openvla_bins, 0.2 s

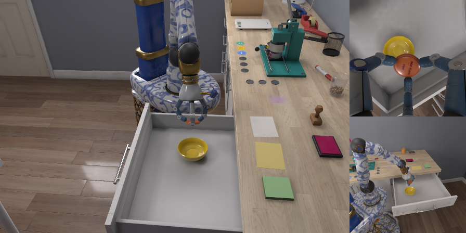R 65 22 1101, 6 95 31, -87 21 -44, 47, tips 0 -33 136, 27 16 133, -26 16 132. Camera 837, -4 -80 -59

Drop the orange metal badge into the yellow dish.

126 157 149 133 129 128 59 128 129 128 126 127 126 129 128 128
